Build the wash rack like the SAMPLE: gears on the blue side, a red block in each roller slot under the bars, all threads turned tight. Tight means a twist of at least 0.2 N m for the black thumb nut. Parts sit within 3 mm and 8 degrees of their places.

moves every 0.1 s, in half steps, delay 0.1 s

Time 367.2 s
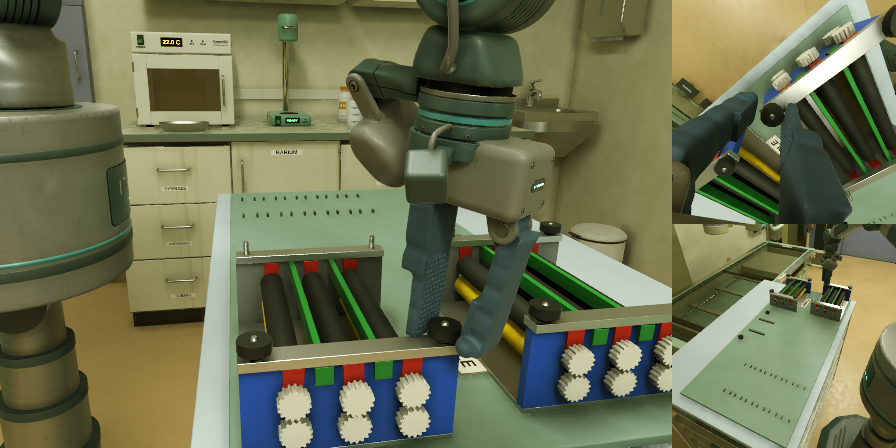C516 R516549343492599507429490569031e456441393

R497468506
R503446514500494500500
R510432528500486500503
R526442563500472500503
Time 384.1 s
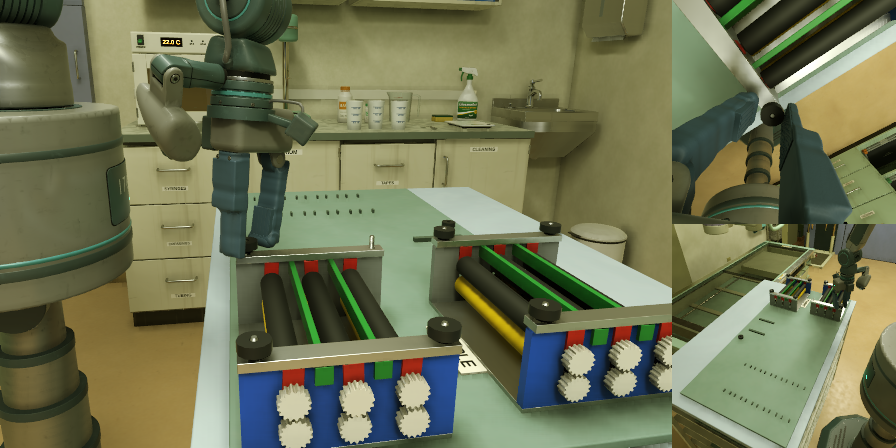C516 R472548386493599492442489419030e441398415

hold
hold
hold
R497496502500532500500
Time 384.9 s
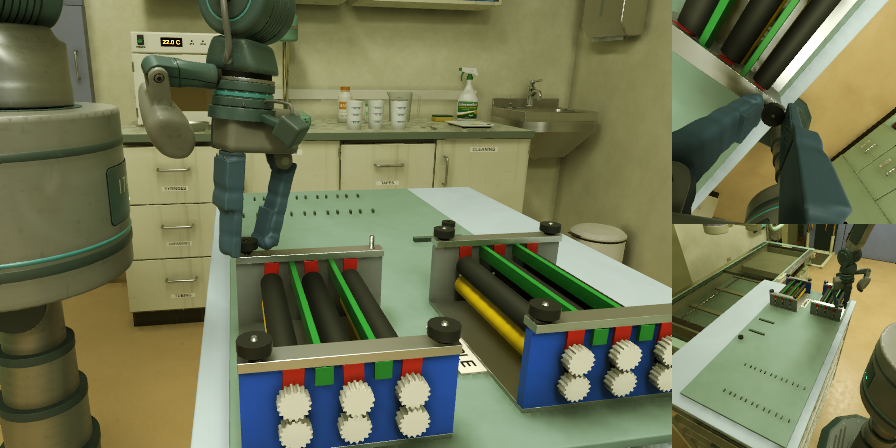C516 R471548387491599495412489453024e441399415

R497498514501618498500
R500496514500618500500
R501496514502618500500
R504498513501620497500
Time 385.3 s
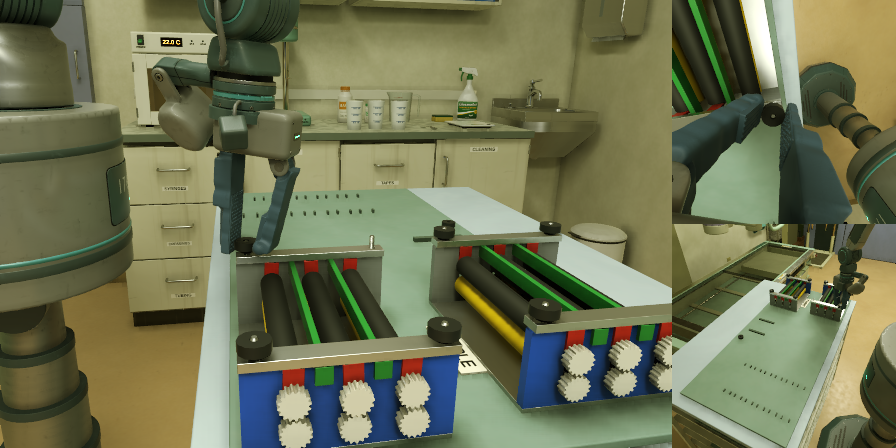C516 R471548390490599503407490535024e441399413

R507498512502620499500
R510496510500618500500
R510496507500616500500
R511496504503616499500
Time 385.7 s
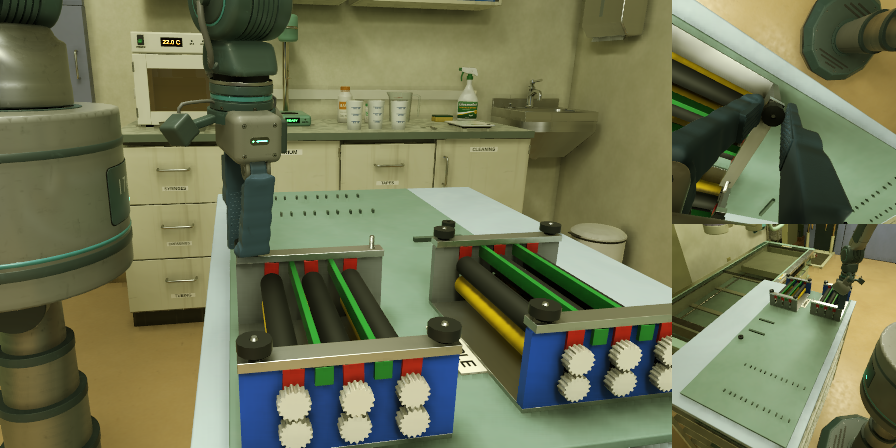C516 R473548392496599509468490594024e440399412

R512496502502618498500
R512496499502618498500
R510496497502616499500
R508498493502616499500
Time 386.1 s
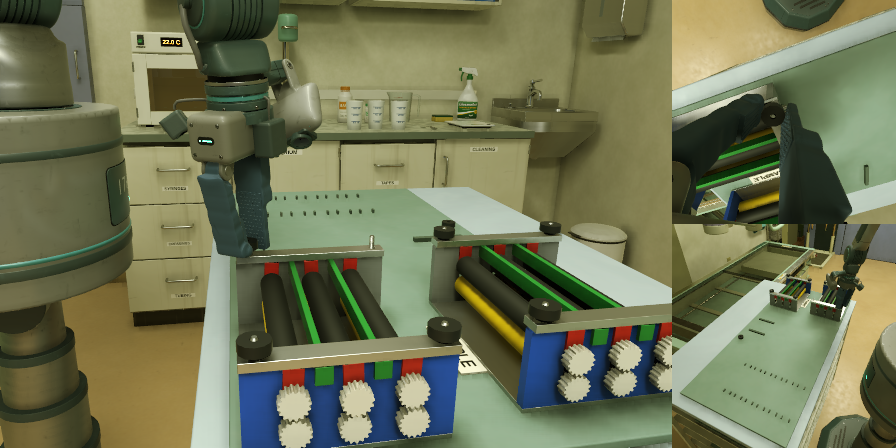C516 R476548391506599508560490579024e438398412

R506498492502616499500
R504496491501612498500
R502496490501608498500
R500498492500602498500
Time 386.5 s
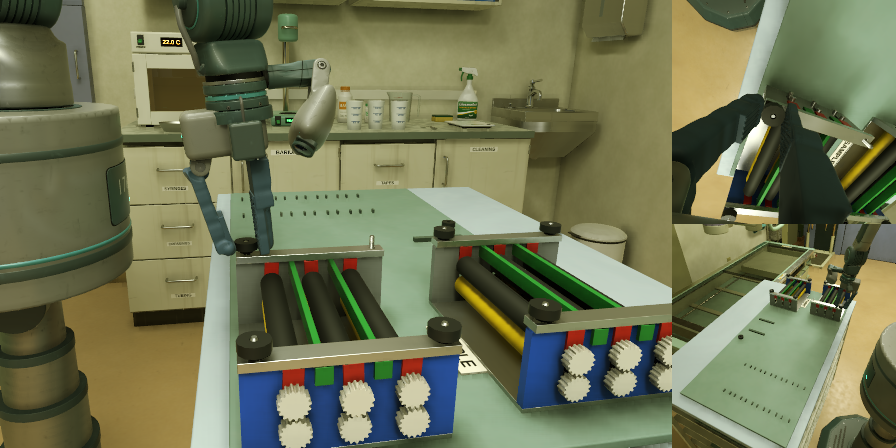C516 R477548389510599502598490518024e438398412

R498498492500596498500
R497498492500592498500
R494498494501592497500
R493498495501590497500
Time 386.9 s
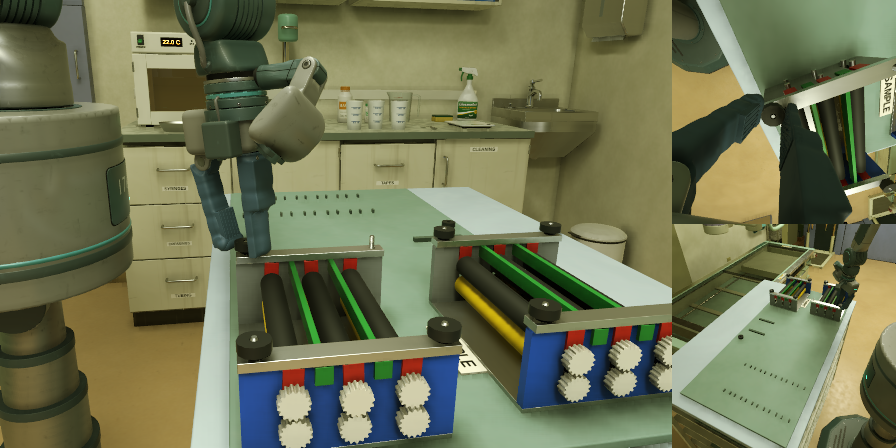C516 R477548386508599494581490443024e439397414

R491498495500592500500
R490498496500594500500
R489498498500594500500
R490498498500586500500
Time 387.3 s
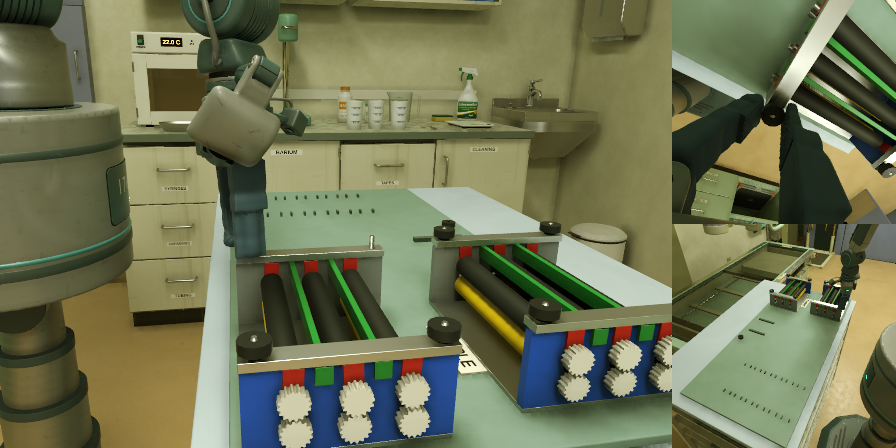C516 R475548385504599490535490407024e439397414

R492498500500568500510
R496496500500536500505
hold
hold
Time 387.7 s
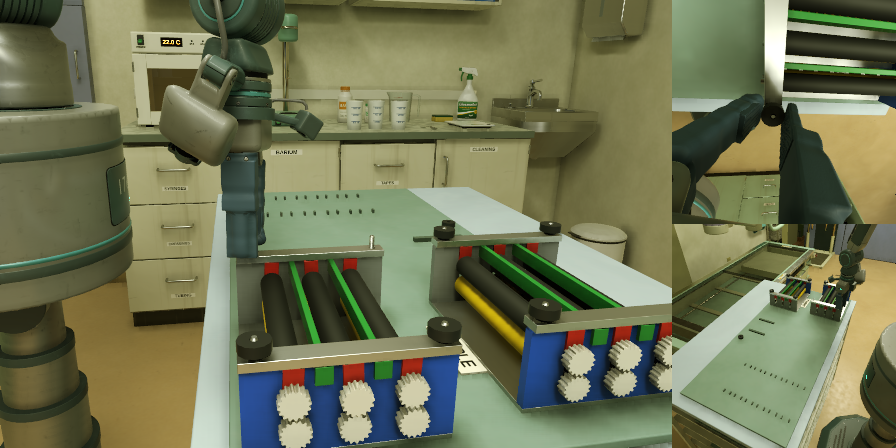C516 R474548385499599490495490401029e440398415

R496498502
hold
hold
hold
hold
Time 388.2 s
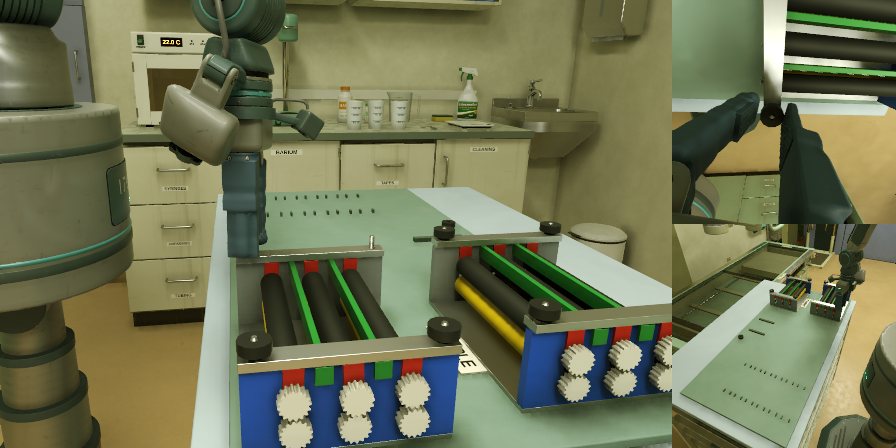C516 R474548385499599490496490401030e440398415

hold
hold
R502494502500468498500
R506490501500436500500
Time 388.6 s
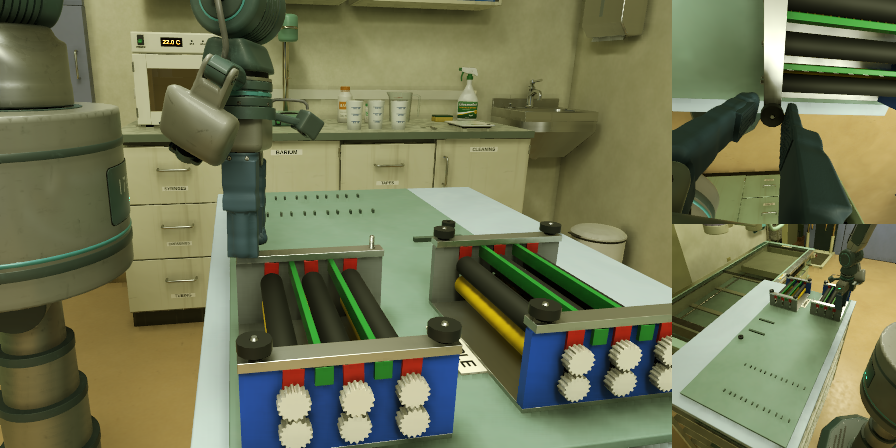C516 R474548385500599490498490401030e440398415

R508488502498416500500
R510490503498408500500
R508494507500404500500
R509496509500406500500
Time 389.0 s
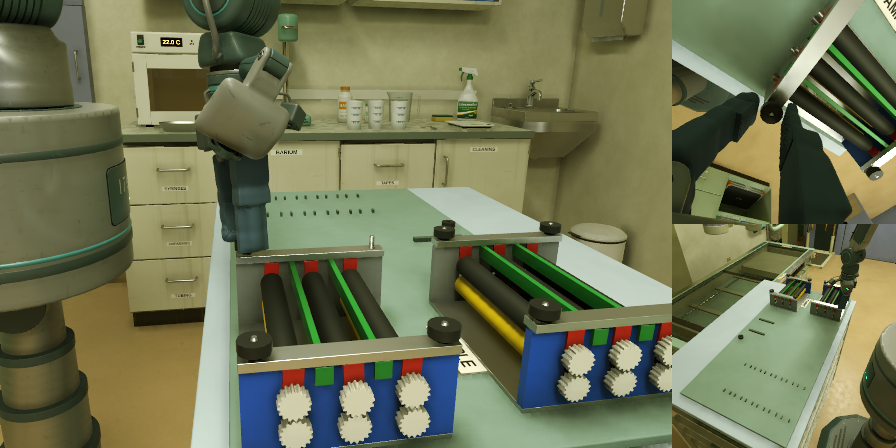C516 R477547386506599492564490424030e438396415

R507496510500406500500
R504496513499404499500
R502496513499402498500
R500498515500398500500
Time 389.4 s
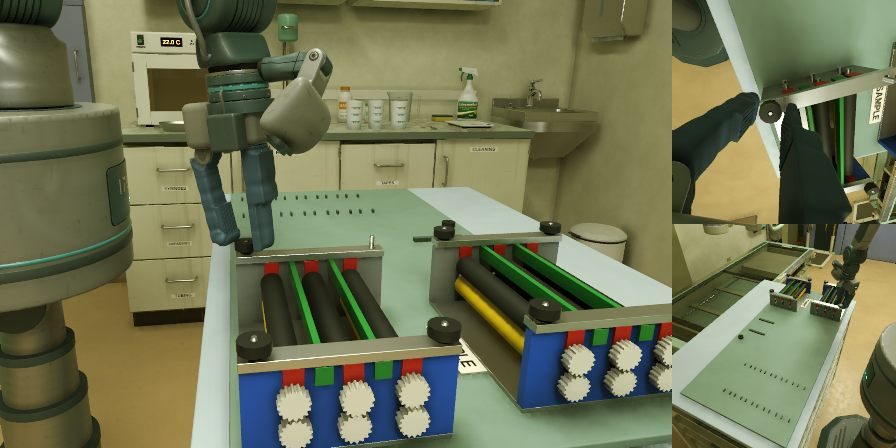C516 R478547388510599497596489475030e437396414

R498498517500392500500
R495498516500388500500
R489496514500384500500
R486498514500382500500
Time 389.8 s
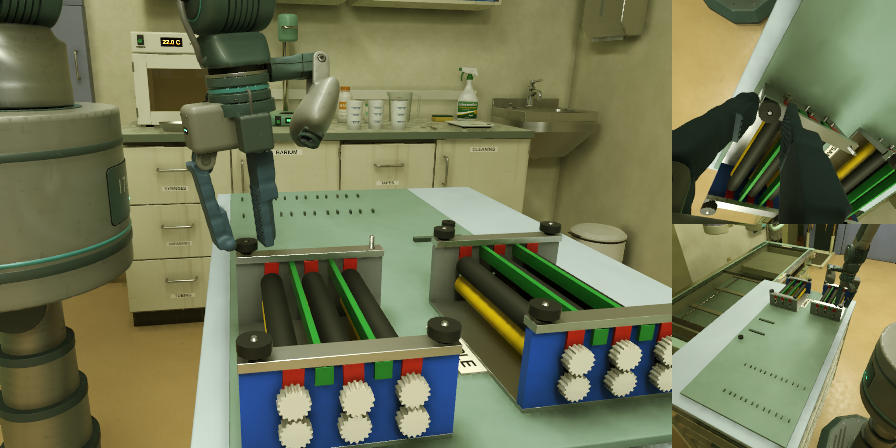C516 R478546391508599506579490561030e437397413

R485498512500382500500
R483498508500384500500
R481498504498384501500
R482498502498384501500
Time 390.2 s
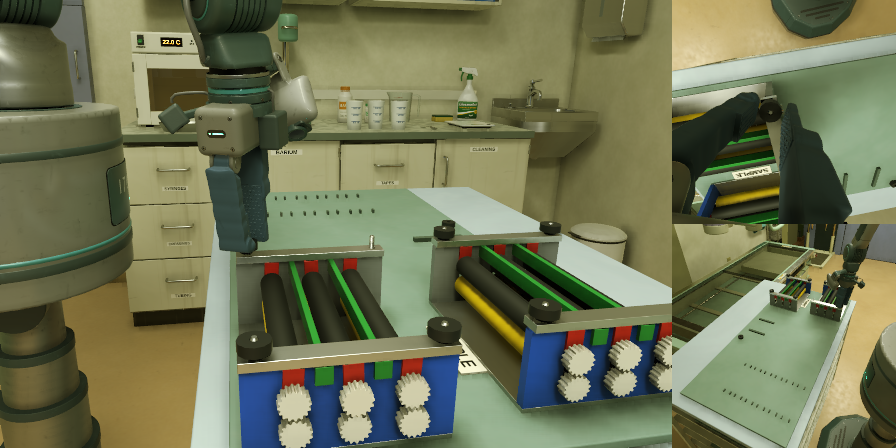C516 R475547392502599510516489598030e438398412

R482498500500384500500
R483496494500384500500
R484496490497384501500
R488498488497384501500
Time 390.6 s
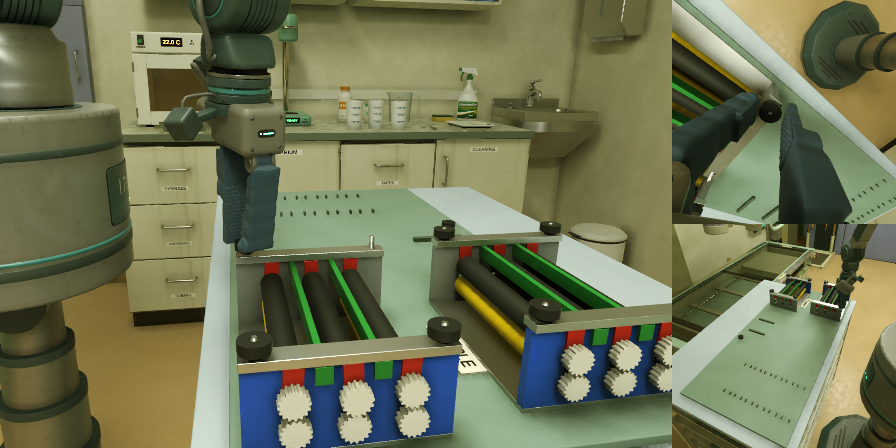C516 R471546391494599508435490575030e439398413

R491498489499384501500
R494500487500384500500
R496502484500384500500
R500504486498384500500
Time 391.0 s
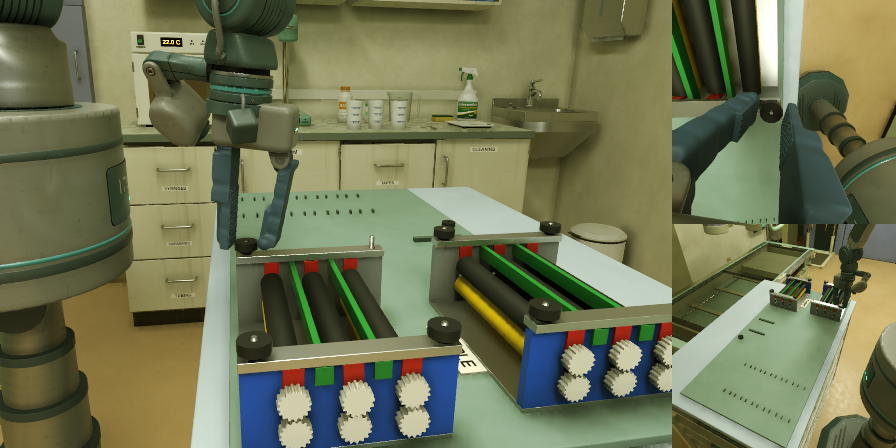C516 R470547388490600499401490489030e440398414

R505504488498384500500
R508504492498394499500
R507500495497410501471
R504498498497440500500
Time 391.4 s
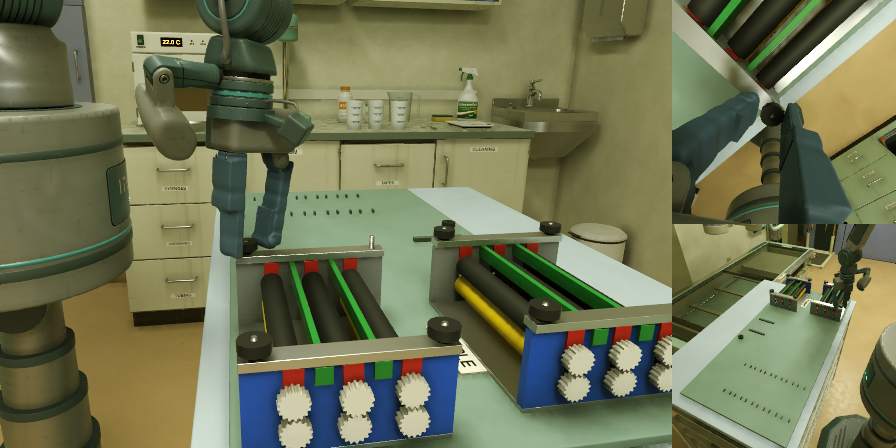C516 R472548386493599493432490427030e440398414

hold
R500498500500496500500
hold
hold
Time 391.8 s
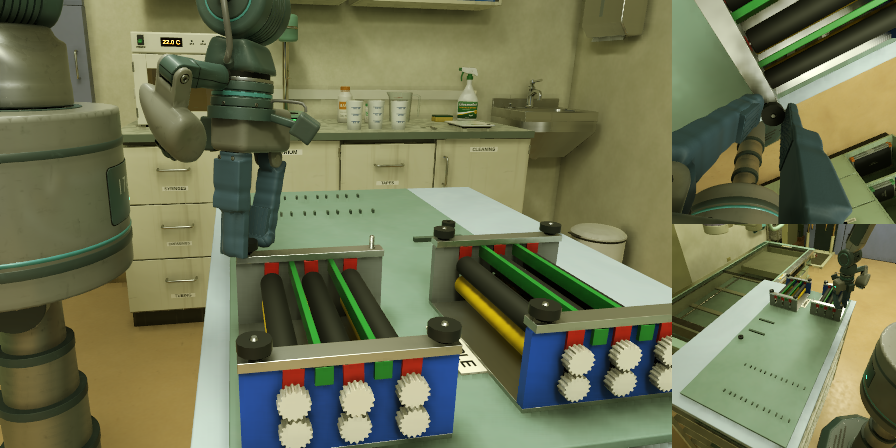C516 R472548386494599491447489416025e441398415

R498496501500506497500
R497498502502532499500
R494498505500564500500
R492498509500592500500
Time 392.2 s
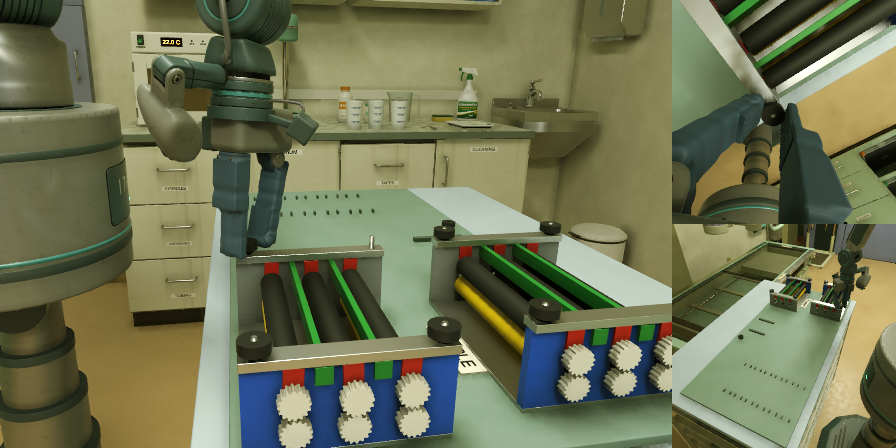C516 R472548386492599493429490430024e441399415

R492498512501610498500
R495498513501618498500
R497498514500618500500
R498498514500618500500
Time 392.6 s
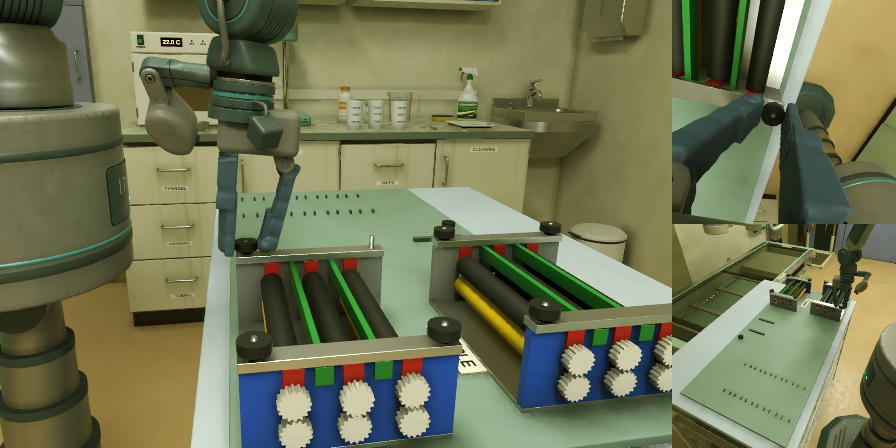C516 R471548388490599499401490494024e441399414

R501498514500618500500
R504498513502620499500
R506498510502620499500
R508498509501618499500
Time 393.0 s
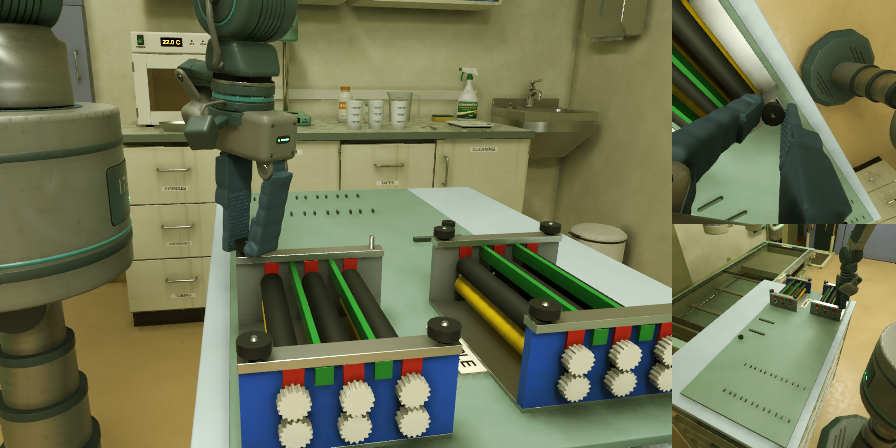C516 R472548391493599508431490572024e440400412

R510498507500616500500
R511498504500616500500
R510498502502618498500
R510498500502618498500
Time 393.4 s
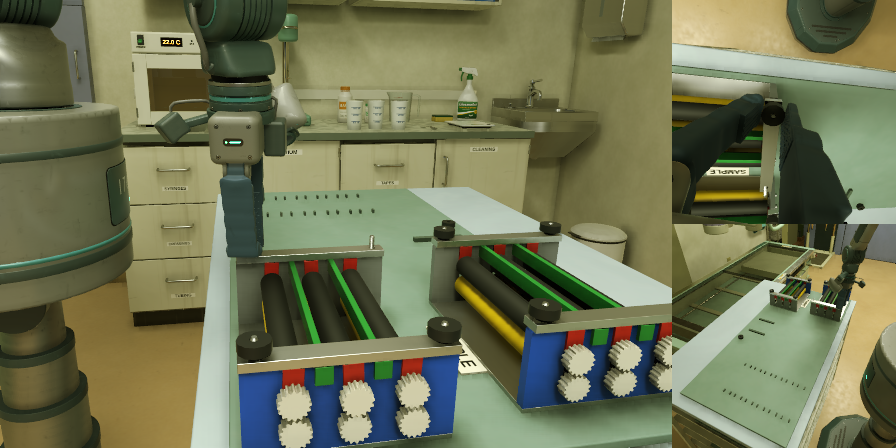C516 R475548392501600510510490599024e439399412

R509498495502616499500
R508498494502616499500
R506498492502616499500
R503498492501612498500
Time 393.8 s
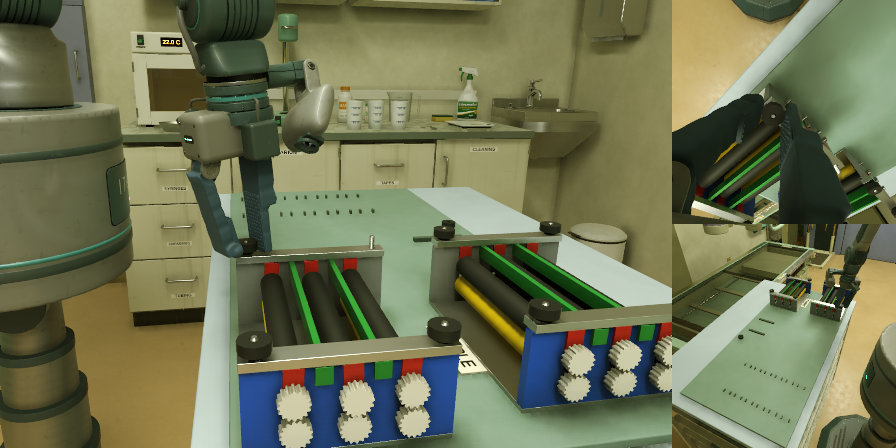C516 R477548390508600505582490556024e438398412

R502498492501608498500
R498498491500602498500
R496498492502596498500
R495498493502594498500
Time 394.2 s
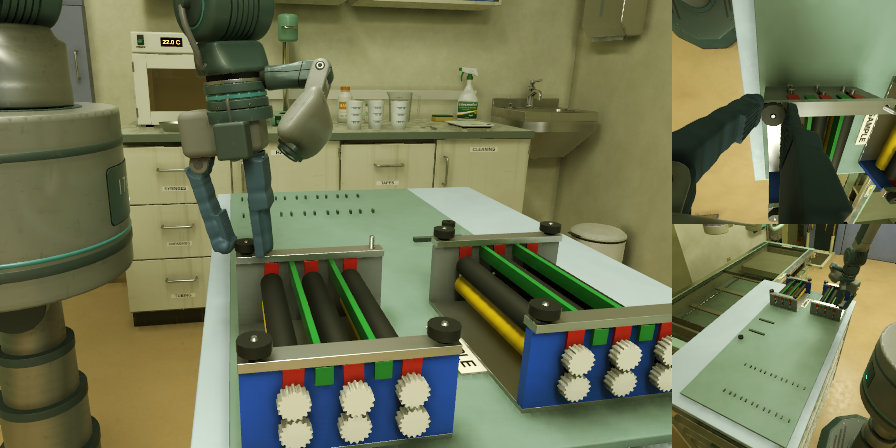C516 R477548388510600498598490482024e438398413

R494498494499592498500
R493498495499590498500
R492498496500592497500
R490498496500596497500
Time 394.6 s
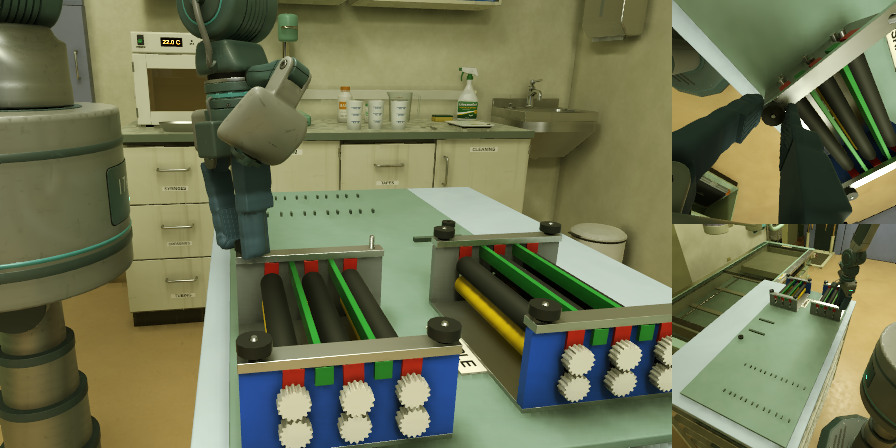C516 R476548386506599492558490419024e439397414

R489498498500594500500
R490498498500586500500
R492498500500566500510
R496498500500536500505
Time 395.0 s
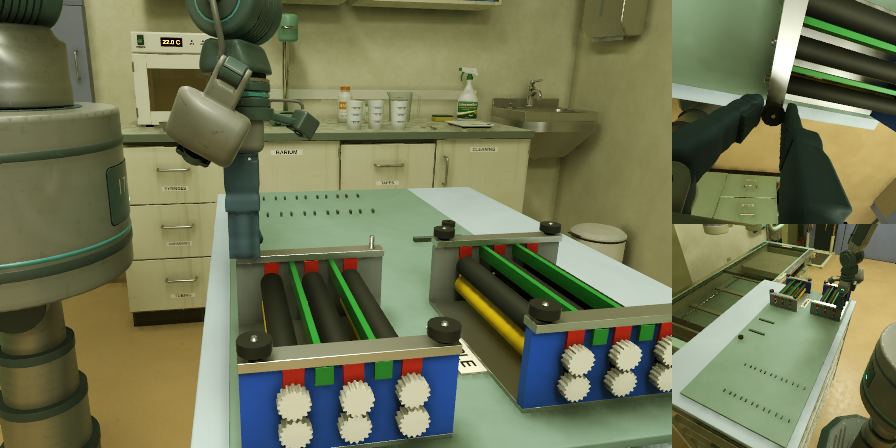C516 R474549385501599490505490401024e440398415

hold
hold
hold
R496496502
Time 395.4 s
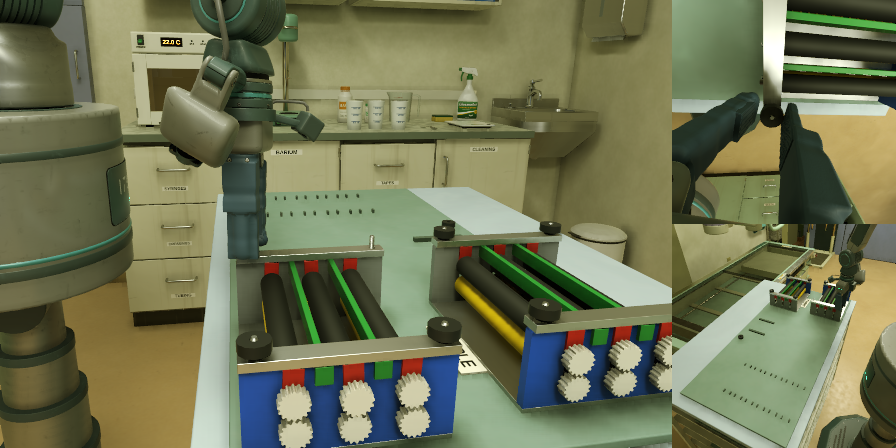C516 R474549385499599490495490401030e440398415

hold
hold
hold
hold
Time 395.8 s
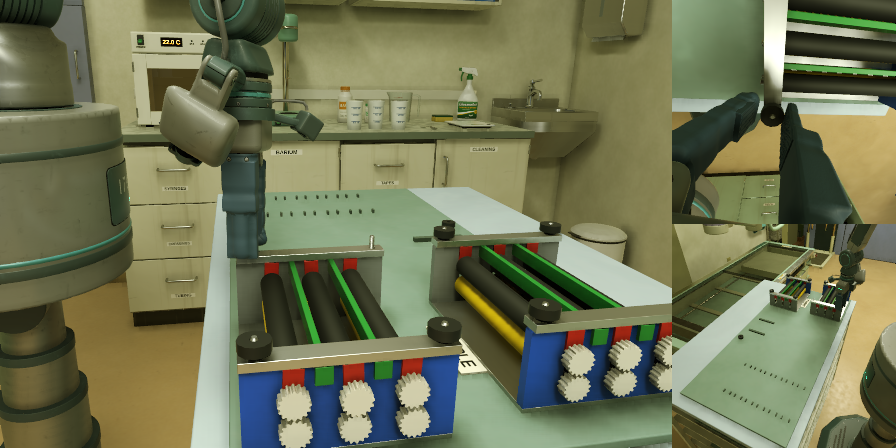C516 R474549385499599490496490401030e440398415

hold
R502494502500468500500
R506490501500436500500
R508488502498416498500
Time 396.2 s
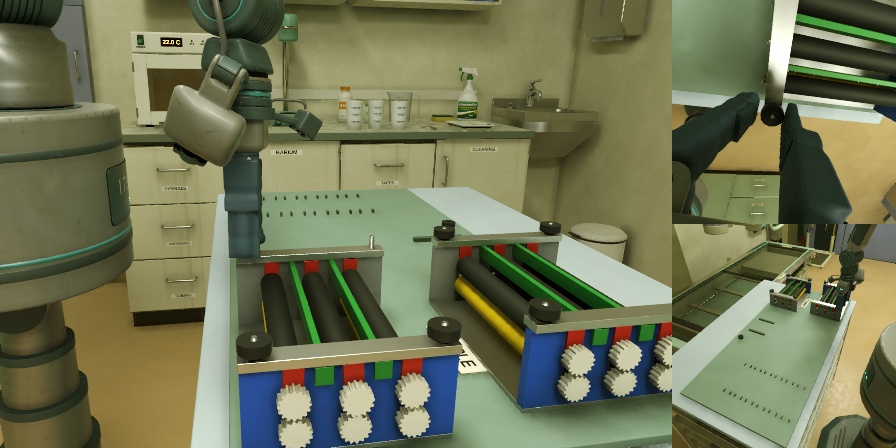C516 R475548385501599490512490401030e440398415

R510488503498408500500
R511492505500404500500
R509496509500406500500
R504498511500406500500
